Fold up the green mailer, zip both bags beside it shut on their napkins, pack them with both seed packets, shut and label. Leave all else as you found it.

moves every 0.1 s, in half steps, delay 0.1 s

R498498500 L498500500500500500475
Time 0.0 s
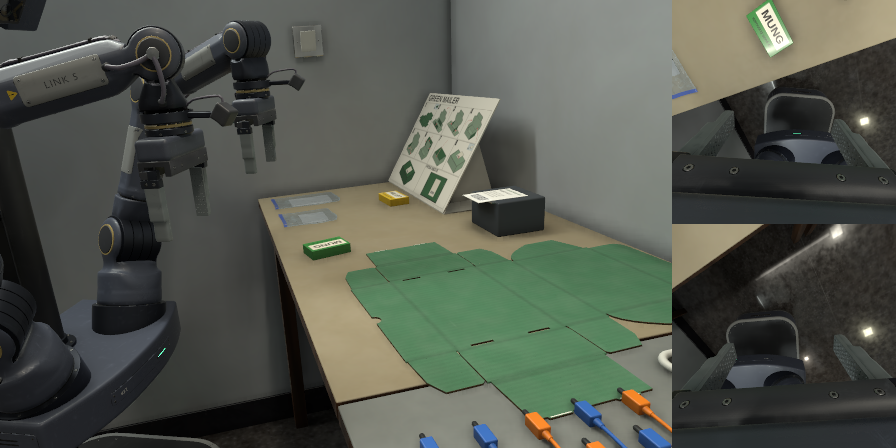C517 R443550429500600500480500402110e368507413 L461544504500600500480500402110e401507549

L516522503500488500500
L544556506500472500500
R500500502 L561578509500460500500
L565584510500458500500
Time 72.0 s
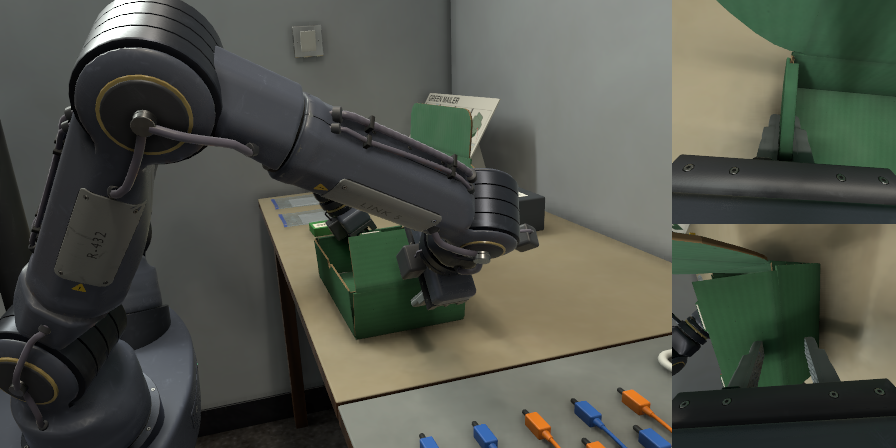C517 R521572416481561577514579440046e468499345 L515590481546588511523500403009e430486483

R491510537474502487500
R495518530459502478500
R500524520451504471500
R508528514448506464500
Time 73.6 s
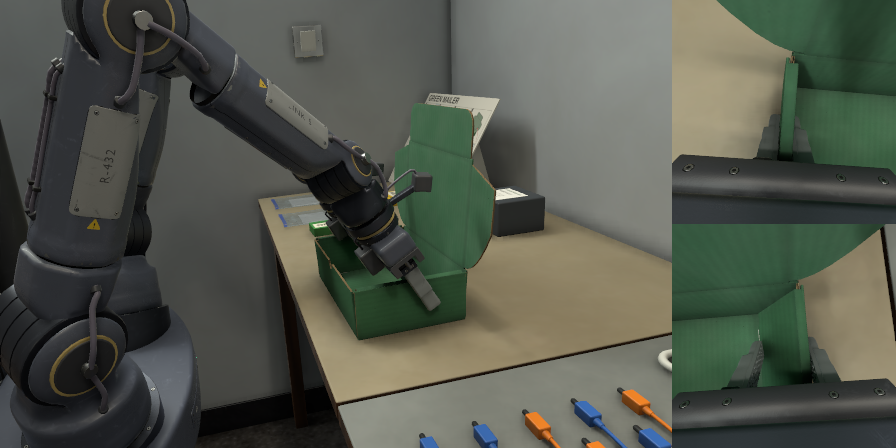C517 R527584426549586512524500403046e453485378 L515590481545588511524500403009e430486482

R504500476
R503496484500500500463
R501496492
R501494496
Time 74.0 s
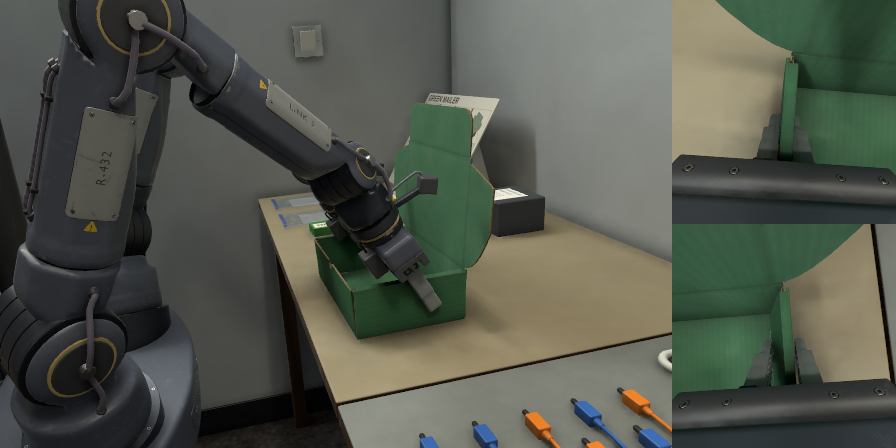C517 R528584422548587512524500403017e453485375 L515590481546588511523500403009e430486483

hold
R498500502 L500498500500500500500
hold
hold
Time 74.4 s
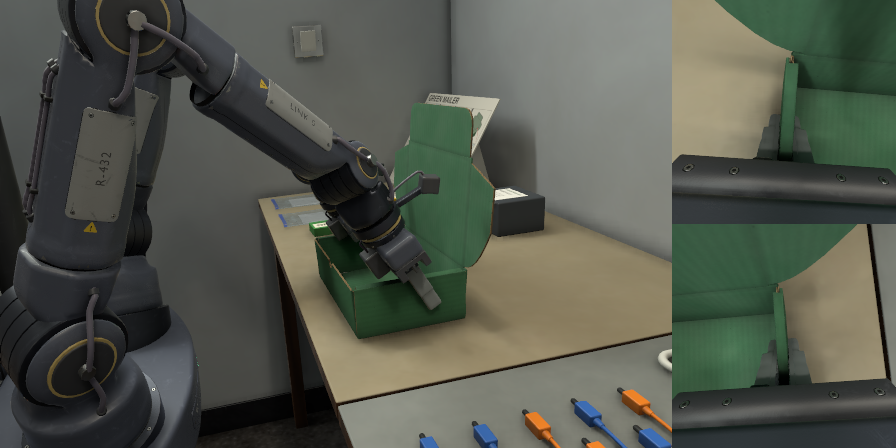C517 R529584422548587511523500403009e453485375 L515590481545588511523500403009e430486483

hold
hold
R498498502500500500507 L498500500500500500507
R500502502
R506518501502500500500
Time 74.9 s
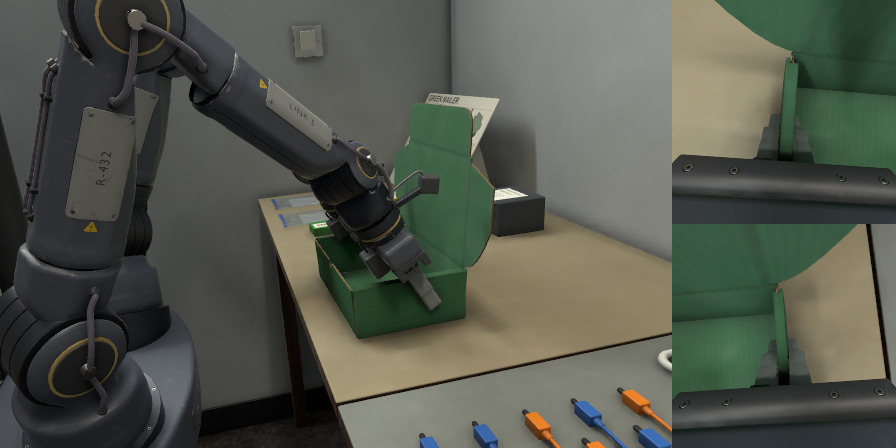C517 R529584422548587511523499403009e453484375 L515590481545588510523500403009e430486483

R512534502
R510540500500500500500 L498504498
R504536499500500500507 L500510498500502498507
R500532498 L500514498
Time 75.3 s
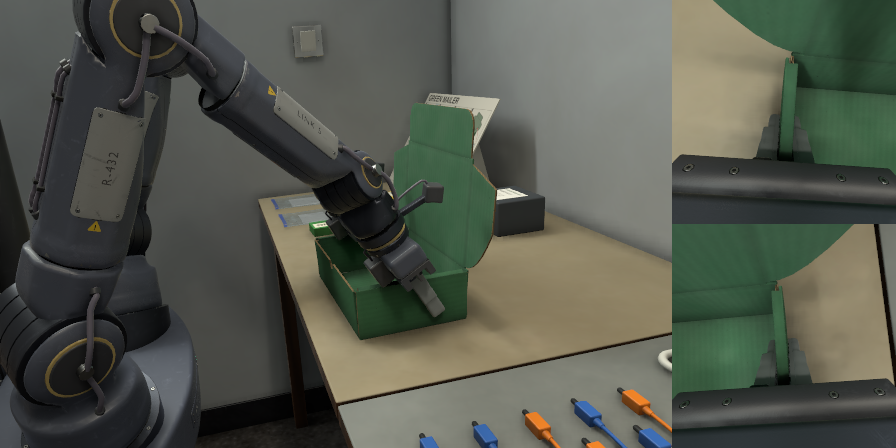C517 R530587422548587512524500403010e456486377 L515590481545589511524500403010e430486483

R500530498 L500520498
R500526498500500500507
hold
hold
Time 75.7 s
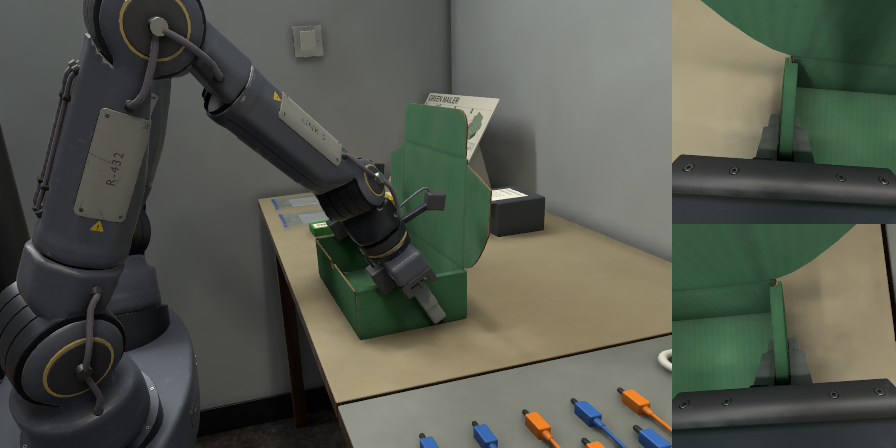C517 R530590422548587512524500403010e458486378 L515590481545589511524500403010e431486483

R502522498
R502522498500500498515 L500520500500502498515
R503522496495500495500 L502520502507500497500
R507520493487500492500 L502520509515500497500
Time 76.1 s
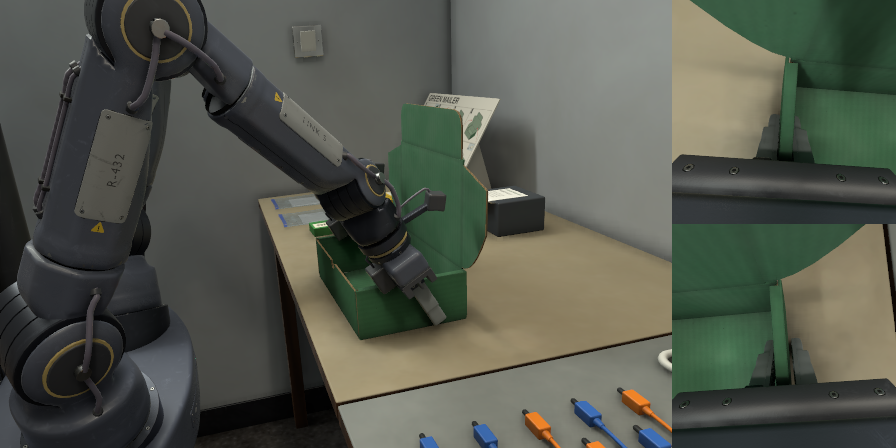C517 R530590422546588512525500403023e458487378 L515590481545589511524500403010e431487483

R508522491485500491500 L504518513517500497500
R509512494486502489500 L504512513519498495500
R507474497497502493500 L503480507509498496500
R504428503509502496500 L502442500497500495500
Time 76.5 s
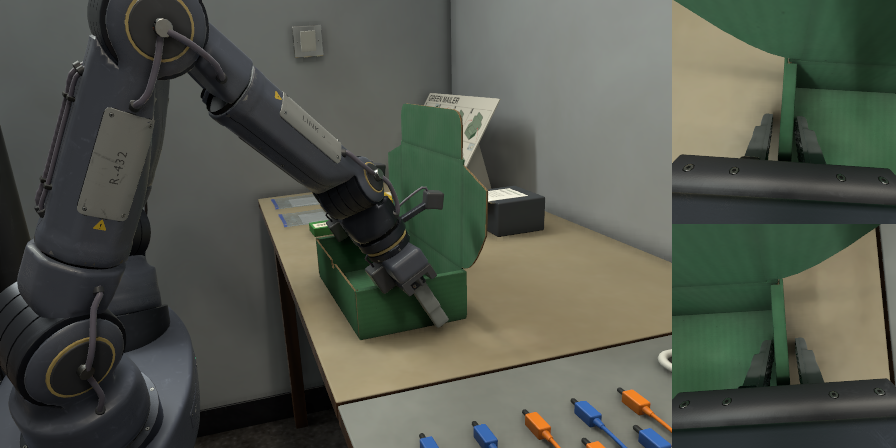C517 R530590421548588504525491404025e457487382 L515590483544587519523510403025e431486477

R489396502515502497500 L499412496491500496500
R472396495514500499500 L492408490488500498500
R461420466511498504500 L476420487490500498500
R455452437509496508500 L454440483492500499500
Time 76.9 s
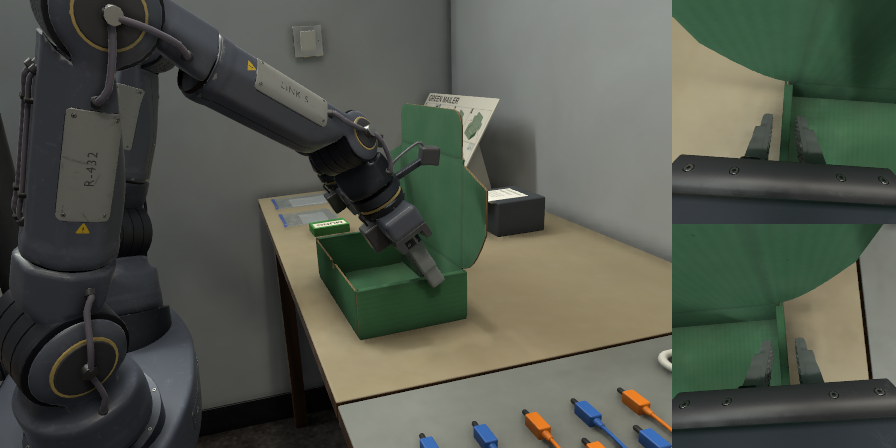C517 R528571421548587512524499403025e448483369 L515575482545588514524503403025e421483484

R461476414510494510500 L431466479
R471494401512494512500 L424490482
R478502398514494515500 L451500489
R481502395514492515500 L480502496
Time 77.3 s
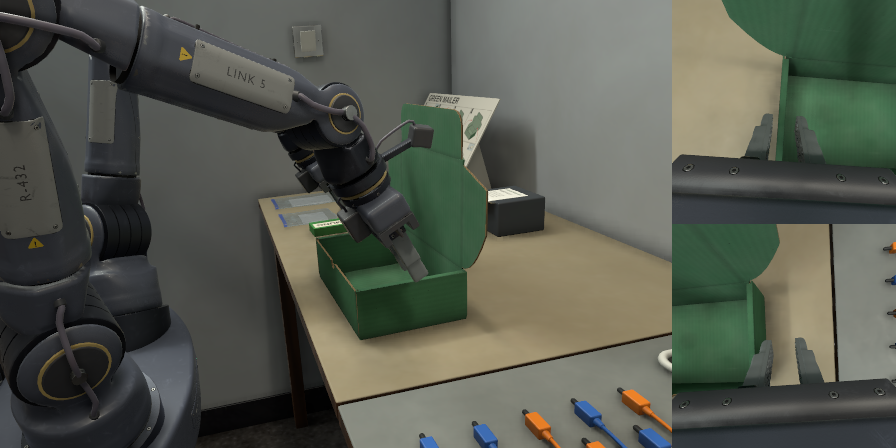C517 R520565404541589520528509404025e435482353 L502566478546588511523500403025e407481490

R481502395512492514500 L498502500500500502500
R480500397512492514500
R480500399512492514500
R478500396512492512500
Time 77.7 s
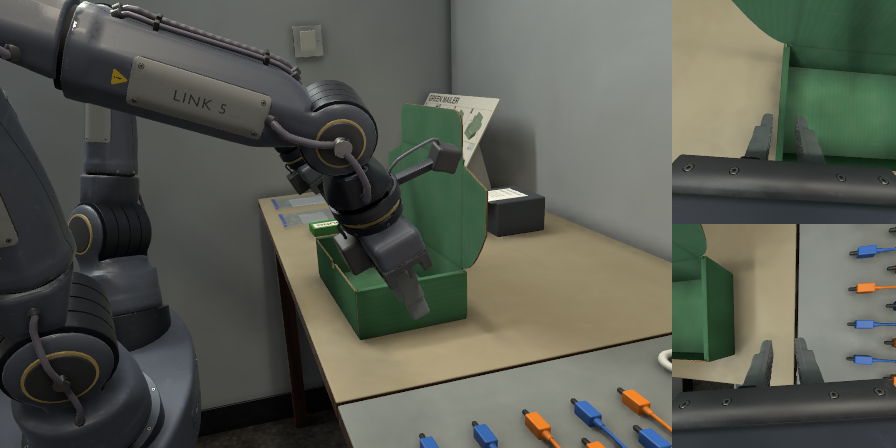C517 R516565381530590531531522408025e428483347 L500567477545588511524500403025e405480490

R478500396512492512500
R478500396512492514500
R478502396512492514500
R481502405512492512500
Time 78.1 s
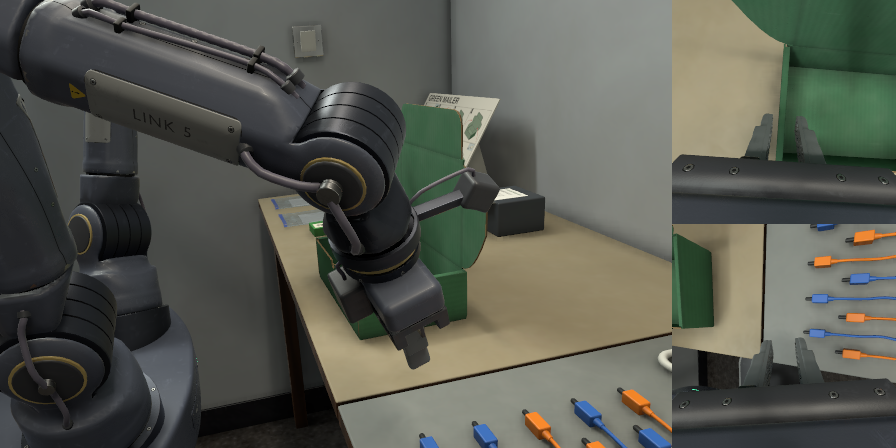C517 R512565358519589542533534412025e430483348 L500567477545588511524500403025e405480490

R487500439
R493500482502498502500
hold
hold
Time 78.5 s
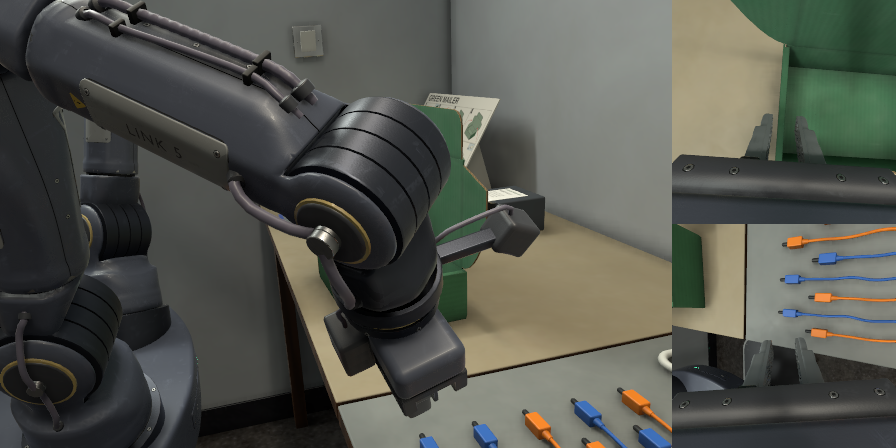C517 R509565344512587548534541416025e437484348 L500567477545588511524500403025e405480490

hold
hold
L495500503
hold
hold
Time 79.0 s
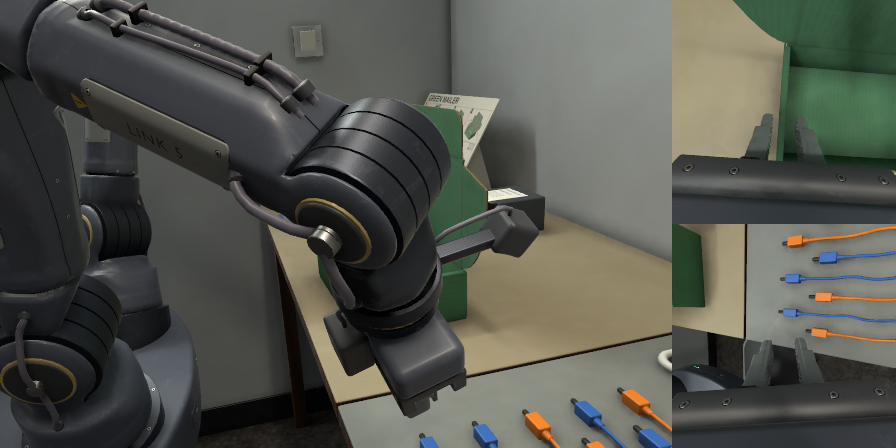C517 R509565344512587547534541416025e437484348 L500567478545588511524500403025e405480490

hold
R498494500 L498496502
R498486500e504488503 L498486502e500488502
R498472502e504472503 L498472500e500472500
R500460502e502462500 L498460500e500462500
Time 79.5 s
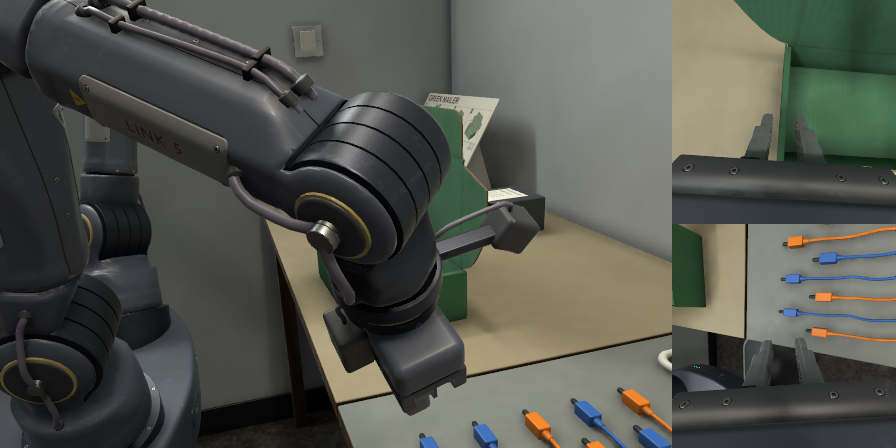C517 R509564344512587547534541416025e437483348 L500565478545588511523500403025e405480491

R498450500e498458500 L498452500e498460502
R498448500e496458499 L498448502e495458503
R498454502e498460500 L498454502e498460500
R498458502e500460500 L500458500e500460500
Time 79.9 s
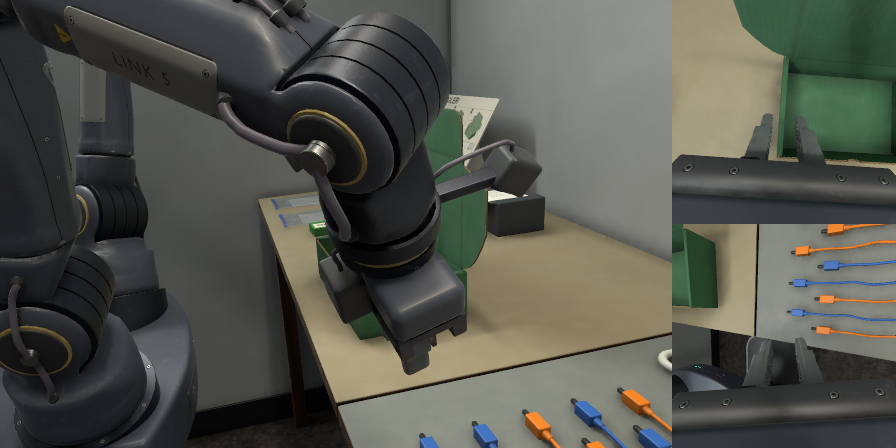C517 R510554344512587547534541416025e437474348 L500555478545588511524500403025e404471491

R498458502e502460500 L498460500e500460500
R498462502e502460500 L498462502e500460500
R498460502e500460500 L498458502e498460500
R498458500e500460500 L498458502e500460500
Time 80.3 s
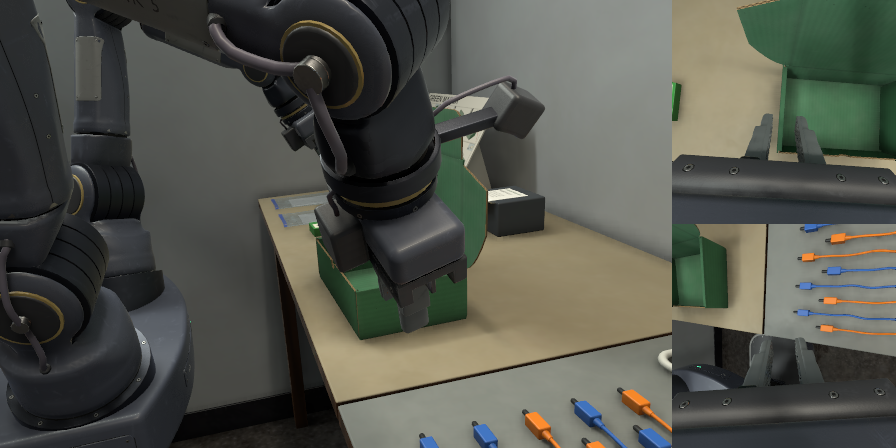C517 R510545344512587547534541416025e437466348 L500547478545588511524500403025e404462491

R498460500e502460500 L498462500e500460500
R498460502e502460500 L498462502e500460500
R498460502e502460500 L498460502e500460500
R496464499e502460500 L498464502e500460498
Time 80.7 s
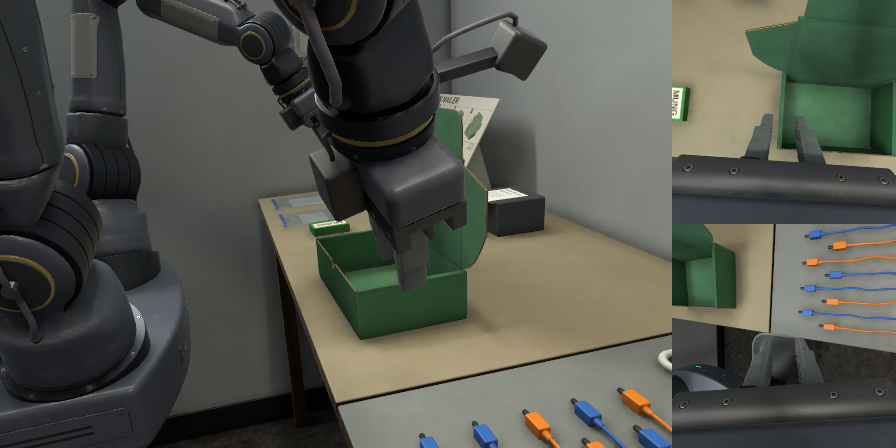C517 R510537344512587547534541416025e437457349 L500538478545588511524500403025e404454491

R498470502e506460499 L498470500e505460497
R498482502e504474499 L498482500e505472497
hold
hold
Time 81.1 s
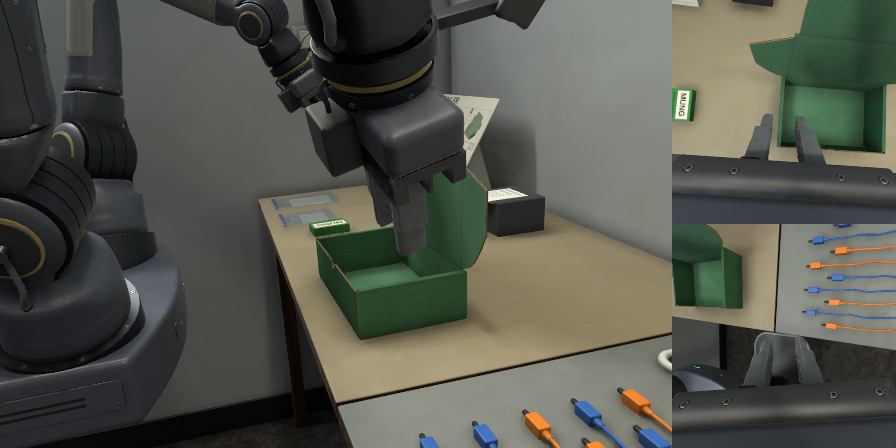C517 R510531344511587547534541416025e438449348 L500532478545588511524500403025e405446490

hold
hold
hold
B502504500
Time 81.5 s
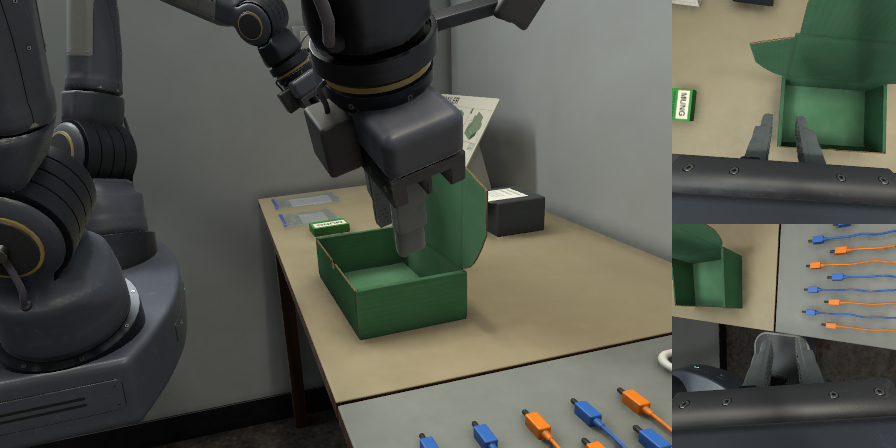C517 R510531344512587547534541416025e438449348 L500532478545588511524500403025e405446490

B507514499
B513527498
B519539498
B522547498
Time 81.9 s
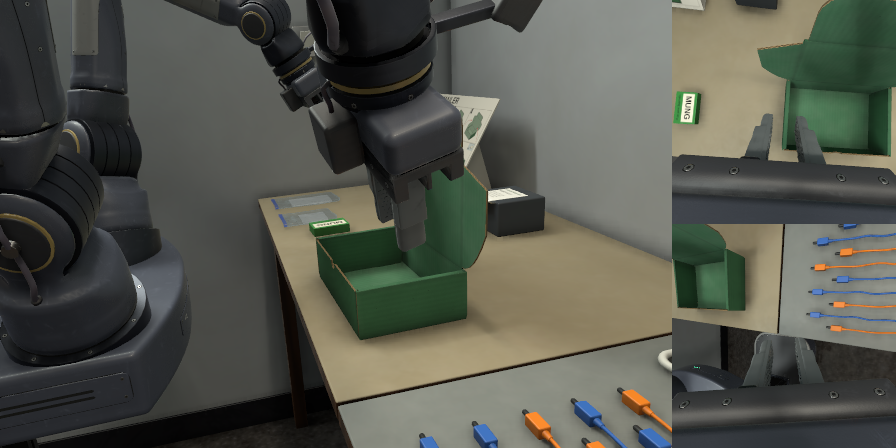C517 R510531350512587548534541416025e438449355 L501532483546588511523500403025e406446497

B524550497
B524548497
B520541498
B515531498
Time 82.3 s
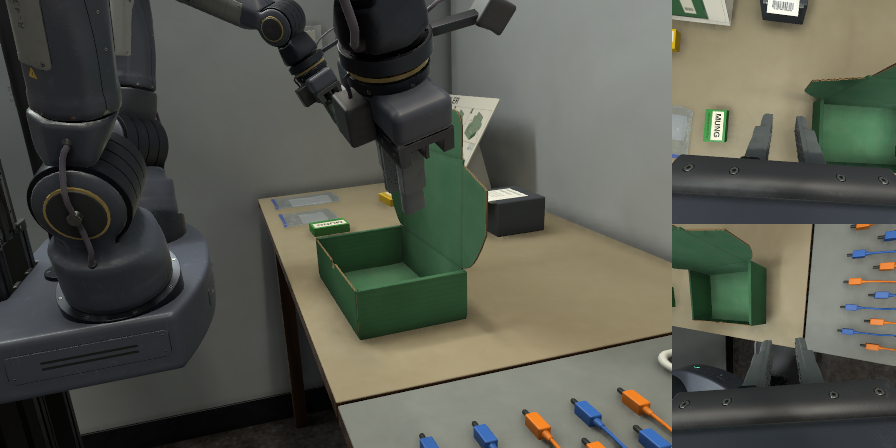C517 R515531373512587547534541415025e443449377 L506532506545588510523500403025e412446519

B508517499
hold
hold
hold
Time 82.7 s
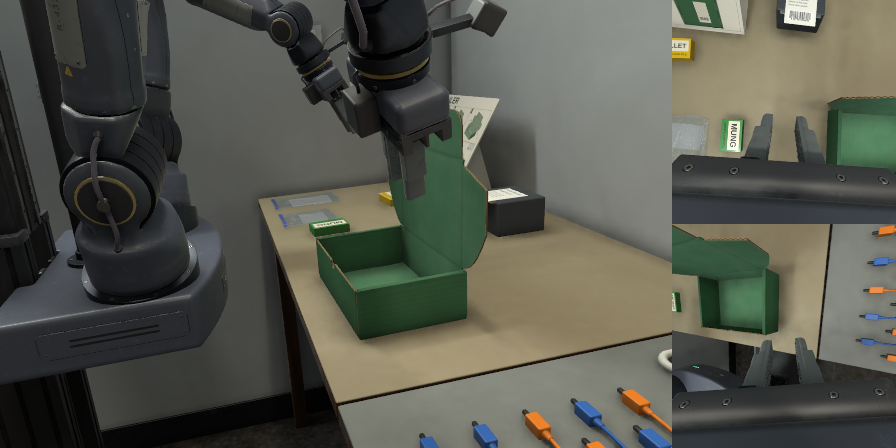C517 R516531382512587547533541415025e444449386 L508532515546588510522500402025e413446529

hold
hold
hold
hold
